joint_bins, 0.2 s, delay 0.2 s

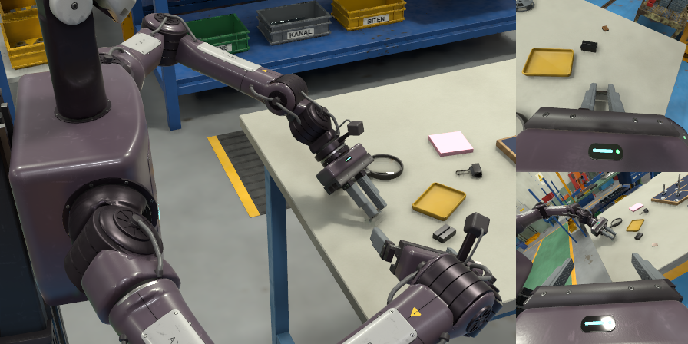R joints 54 65 -42 97 -64 46 -113, 504 -171 212, 4 94 -34, 91 -18 -37, 110. L joints 70 67 -88 106 -27 4 -110, 562 160 30, 47 -62 -63, -80 -60 -1, 21. Torso joints 683. Camera 127 -1025 990, 14 81 -57, 98 -20 -4

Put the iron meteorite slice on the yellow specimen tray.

128 128 128 128 128 128 128 255 132 130 131 131 122 129 132 1 128
